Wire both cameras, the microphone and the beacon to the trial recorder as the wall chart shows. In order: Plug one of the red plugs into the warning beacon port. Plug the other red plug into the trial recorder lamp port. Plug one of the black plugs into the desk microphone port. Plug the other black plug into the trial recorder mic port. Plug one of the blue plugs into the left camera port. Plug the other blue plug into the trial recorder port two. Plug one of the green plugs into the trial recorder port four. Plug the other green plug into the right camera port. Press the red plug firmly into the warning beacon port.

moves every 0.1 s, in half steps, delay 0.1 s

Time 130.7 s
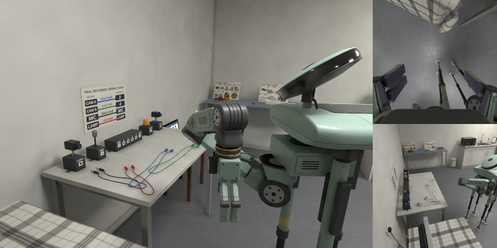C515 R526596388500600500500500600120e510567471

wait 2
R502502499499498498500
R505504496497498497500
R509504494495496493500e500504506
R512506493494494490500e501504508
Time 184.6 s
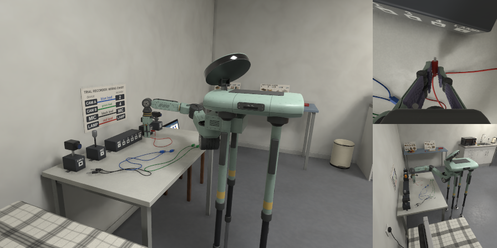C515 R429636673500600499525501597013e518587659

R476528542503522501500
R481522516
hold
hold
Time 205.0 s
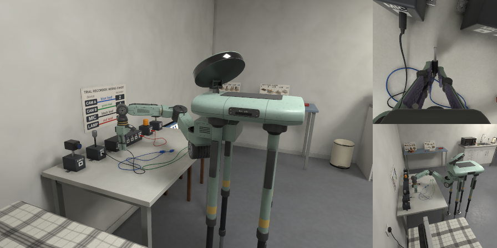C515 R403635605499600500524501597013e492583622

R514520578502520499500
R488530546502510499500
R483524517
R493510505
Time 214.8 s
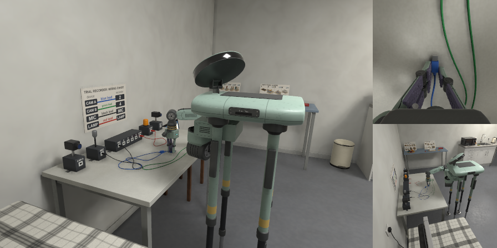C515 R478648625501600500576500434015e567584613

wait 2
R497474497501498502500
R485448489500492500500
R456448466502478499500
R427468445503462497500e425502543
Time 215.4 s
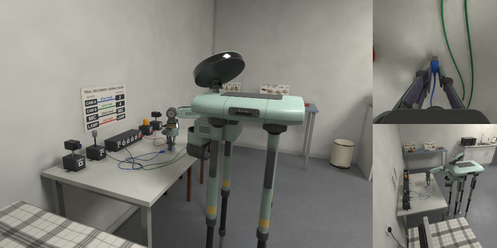C515 R476642624500600500577500437015e566582612

R410484430505452496500e400510553
R407494429506452498500
R406498427506452500500
R406498426504450500500
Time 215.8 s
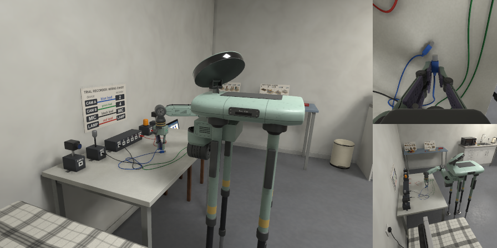C515 R458638610502600504593500464015e546582622

R404498426504450500500e380488513
R407498429504452500500e383486504
R406498427505450502500e383494497
R403500424505450502500e382496489
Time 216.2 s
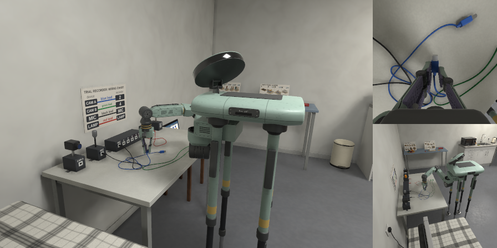C515 R438637594501600509600499500015e520579625

R405500428505452502500e387498481
R404498426506450504500e388502473
R406498427504450505500e397504468
R405498428504450505500e401506462
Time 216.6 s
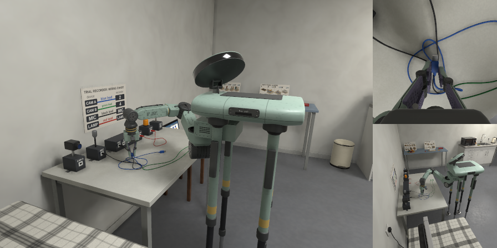C515 R417637578496599512593499538015e494579621

R405498428504452505500e406510458
R405498428504452505500e411512454
R405498428503450507500e418512451
R405500430503450507500e424514449
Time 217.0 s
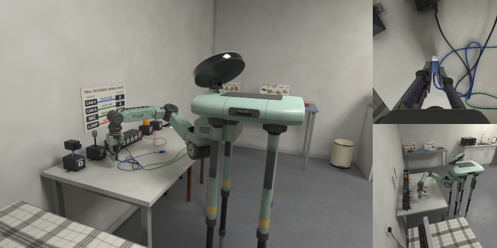C515 R396636562490599513572499569015e472581611

R405504435503454507500e429520446
R408512442502458506500e436524448
R427522469502472506500e455524464
R448530495500486504500e476522484
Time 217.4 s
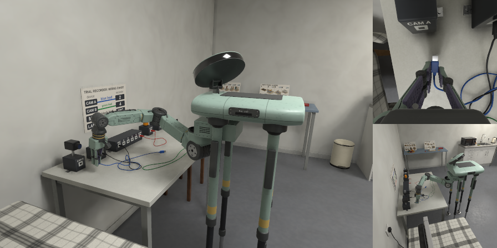C515 R376638547482598510544499590015e456584599

R473522507e492514497
R491508506e498506501
hold
hold
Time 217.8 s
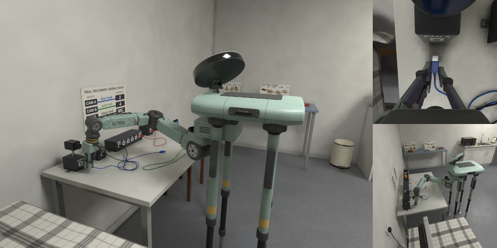C515 R369642546480598509539500592015e452587596

hold
hold
R485500510500502500507
R470498516
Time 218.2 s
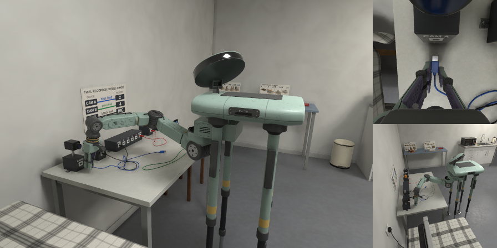C515 R369642547480598509539500592015e453587596

R470498516
R475498514
R482500509
R487500505
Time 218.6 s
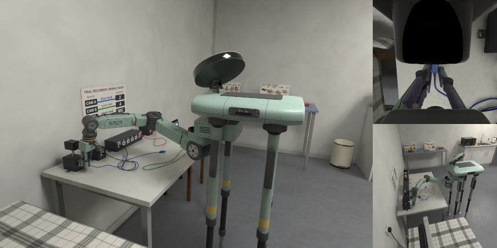C515 R362641550480598509540500592015e450589594

R493492503
R493484503
R493486503
R491492506501500504490
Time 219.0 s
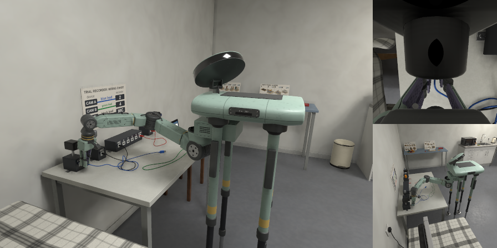C515 R362640550482598508539500592015e449589593

R486496508502500506500
R480500510503500507500
R475500512504502509500
R478500511503502507500
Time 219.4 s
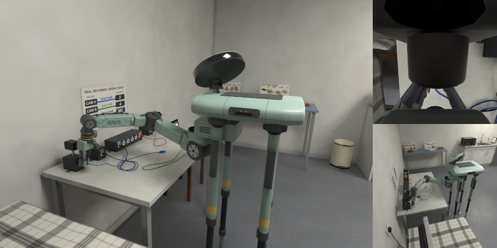C515 R360640550481598509539500592015e449589592

R479500513
R483500511
hold
hold
R491500506501502504500e502492499
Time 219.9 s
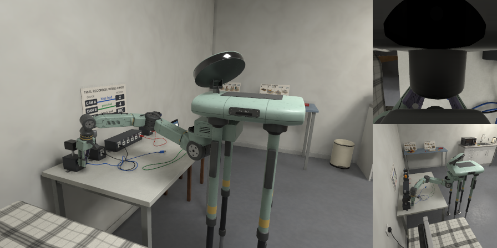C515 R359640551479597509539500592015e448590592

R497500503501502502500
R501500502500500500500
R504502500
hold
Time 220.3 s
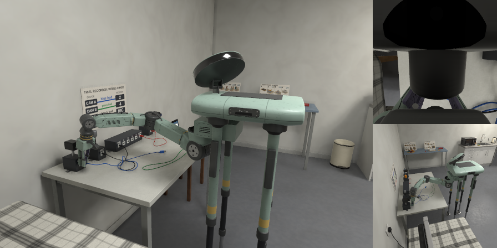C515 R359640551480597509539500592015e449589592

R504500500499502498500
hold
hold
R504502500499500498517
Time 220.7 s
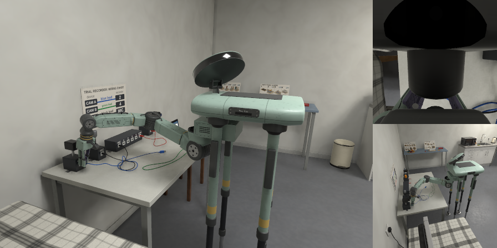C515 R359640551479597508539500592015e449589592

hold
hold
hold
hold
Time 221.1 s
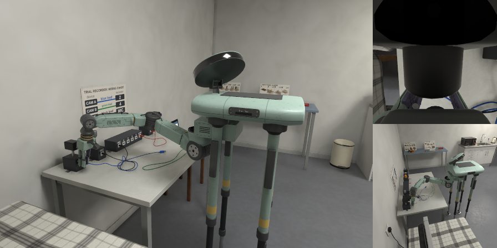C515 R360640551480598508539500592026e449589592

hold
R504482499
R514454497500502500500
R535430506500512500500e523458508
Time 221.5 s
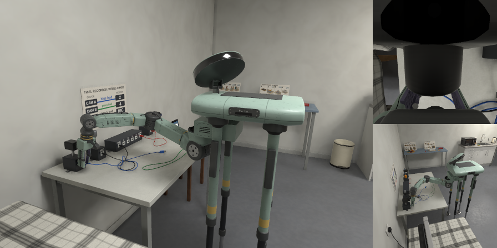C515 R360639551480598508539500592032e449588592

R561422523499528498500e541446522
R583438547499544496503e557452540
R595470565496556495500e567470555
R598496577495564493505e576480560
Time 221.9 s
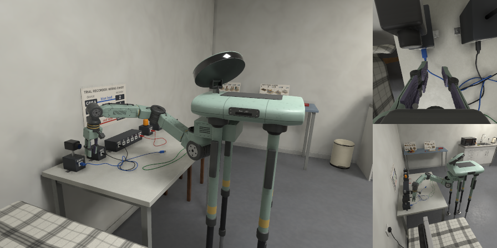C515 R372624556483598511556500583032e457579597

R602504582495568493500e581482558
R603506580493568494500e587486556
R604506581491570495500e588504558
R599506581491568495504e585522557
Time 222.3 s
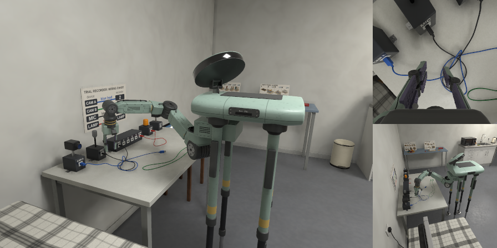C515 R394624572492599514588501547037e476575610

R598506579494568496500
R602506582494570496503
R601506580493568499500
R601506580491568499500e619502524
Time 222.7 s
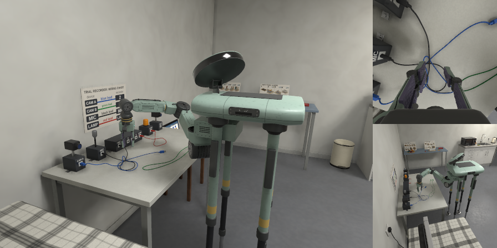C515 R415625590500599511600501498043e496578621

R600506578492566501500e619502513
R601504580494568500505e620502504
R598504579494568500500e616502495
R598508579494568502503e616506488
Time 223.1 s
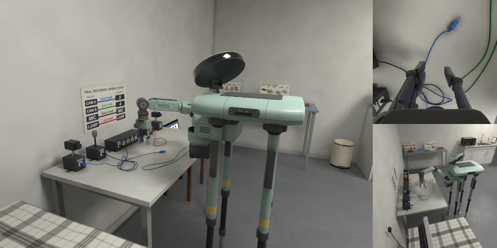C515 R437626607502600505586501450047e523578625

R595512576495564504500e611512482
R576526562497552503500
R544544534498530501500
R517542515499512498500
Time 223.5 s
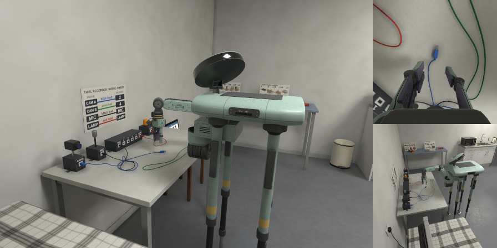C515 R457629622500600500554500416049e546581621

R503522503
R500504500502500499500
hold
hold
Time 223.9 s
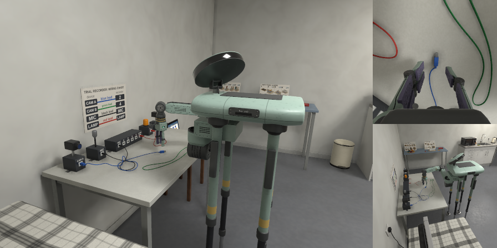C515 R459635624500600500549500413049e549584621

R498506501491502495469
R497514503481504490500
R493522505475504486500
R493524505473504485500e457514517
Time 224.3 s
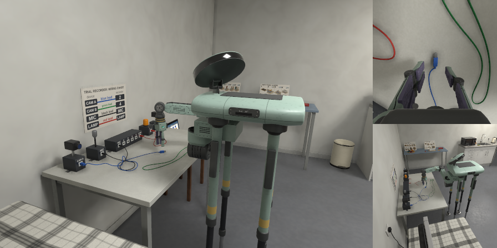C515 R459636625504600493548493413046e546585623

R493524505470506484500e458504513
R493526505470506484500e459500510
R493524505476506488500e465506510
R495524504482504492500e478516509
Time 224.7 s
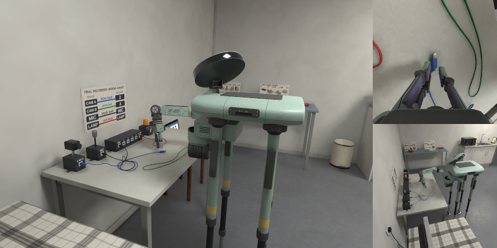C515 R457641626515595471542468415018e537587626

R498524501
R500522500
R503512497
R503504492500500500500
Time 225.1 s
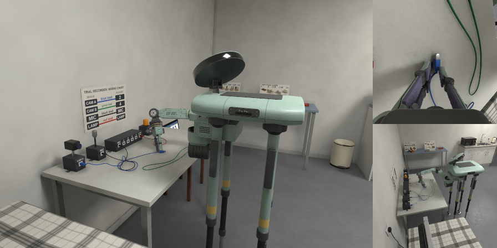C515 R457646626517591463539459418018e534590627

R504504490
R504506490
R505506491
R505508491503500501495
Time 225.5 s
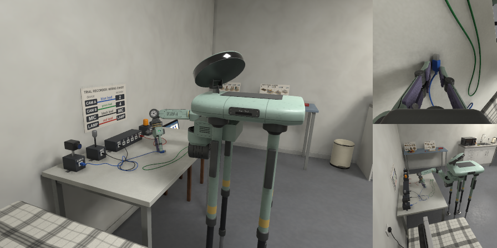C515 R458646624518591463539459418019e535590627

R503508492508500503500
R502506495514500507500
R504502494519500510500
R503502492522500511500
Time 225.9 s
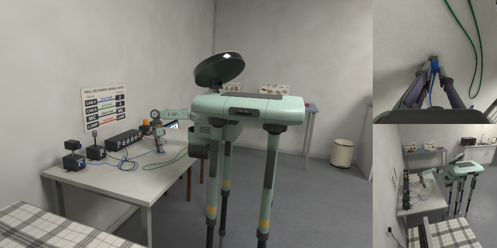C515 R458647623515593468540464416016e538589626

R505502491526500511500
R504504490529500514500
R504504490529500514500
R503504492527500515500e534474478
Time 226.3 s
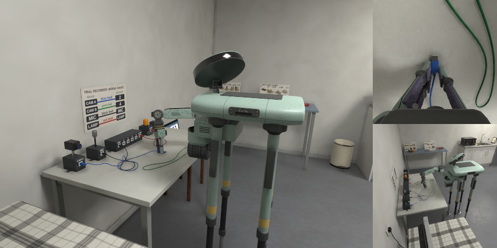C515 R459648621507599487543485411016e545585623

R502502495517500510500
R501502497505500502500
hold
R500502500500500500492
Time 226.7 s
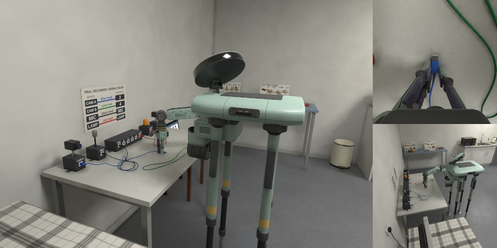C515 R460648620500600500543501410016e550581620

R500502500498500501492
R500502500498500501492
hold
hold
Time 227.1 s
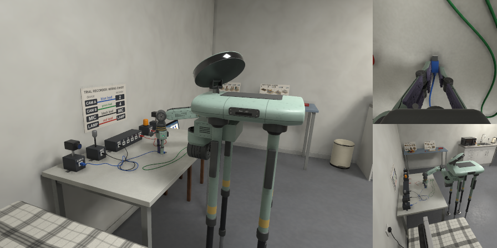C515 R460648620500600500543500410015e550581620

hold
R494472502500492500500
R488444507500482500500
R481452512500472500500
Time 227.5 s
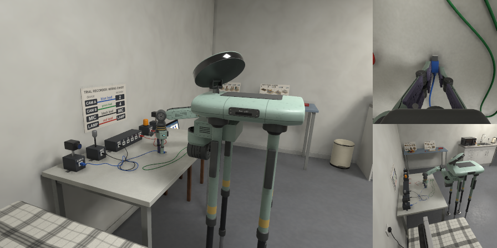C515 R459646620499600500545500411015e550581620

R475476514499464498500
R472488516501460497500
R472490516502460499500
R472492516501460502500e474508510
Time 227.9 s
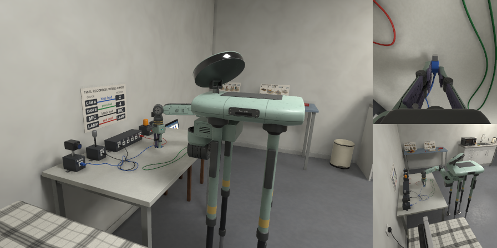C515 R454638623500600500566500425015e545581622

R474494517500460500500
R474496517500460500500
R472498516500460500500
R472498516500460500500
